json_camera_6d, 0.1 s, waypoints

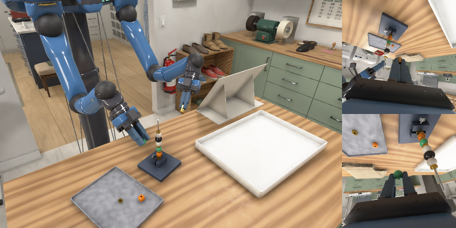R -103 96 846, 59 80 10, 49 -45 74, 23. L 53 -33 990, -26 93 -24, 94 18 -30, 5. Base. Camera 730, 0 -85 -52
{"right": {"position": [-0.103, 0.096, 0.846], "rotation": [-0.639, 0.393, 0.661, 0.490, -0.454, 0.744], "gripper": 0.023}, "left": {"position": [0.053, -0.033, 0.990], "rotation": [0.235, 0.306, 0.922, 0.936, 0.185, -0.300], "gripper": 0.005}, "base": [0.000, 0.000, 0.000]}

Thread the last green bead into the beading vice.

{"right": {"position": [-0.080, 0.025, 0.849], "rotation": [-0.638, 0.399, 0.659, 0.487, -0.454, 0.746], "gripper": 0.017}, "left": {"position": [0.053, -0.033, 0.990], "rotation": [0.233, 0.304, 0.924, 0.937, 0.185, -0.297], "gripper": 0.000}, "base": [0.000, 0.000, 0.000]}
